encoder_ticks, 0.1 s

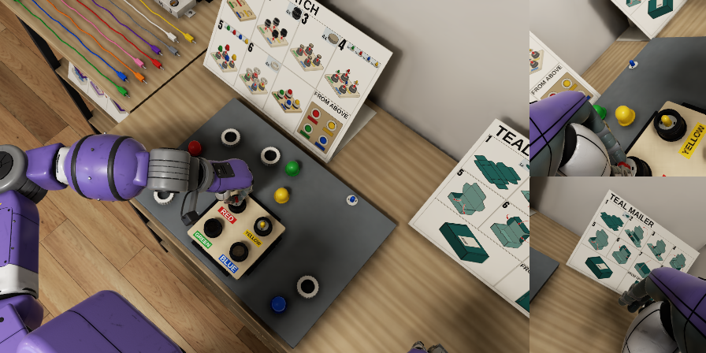R joints 144 53 -73 113 -97 98 -122, 500 -180 269, 0 0 -100, 100 0 0, 96, tips 15 -12 123, 21 106 124, 4 106 125, -13 107 122. L joints 114 69 -73 116 70 -67 35, 534 245 82, 0 0 -100, -97 26 0, 0, tips 15 -36 124, 17 -55 125, 6 -45 63, -10 -42 56. Torso joints 332. Base. Camera 350 -79 987, 26 33 -91, 77 -63 0
3684,2645,1222,3331,941,3161,664,96,15,-12,123,21,106,124,4,106,125,-13,107,122,3339,2832,1216,3370,2846,1281,2441,0,15,-36,124,17,-55,125,6,-45,63,-10,-42,56,332,0,0,2048

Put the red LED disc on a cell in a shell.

3685,2645,1221,3331,941,3161,664,96,15,-12,123,21,106,124,4,106,125,-13,107,122,3335,2834,1215,3372,2842,1286,2442,0,16,-44,122,18,-47,122,6,-45,63,-10,-42,56,332,0,0,2048
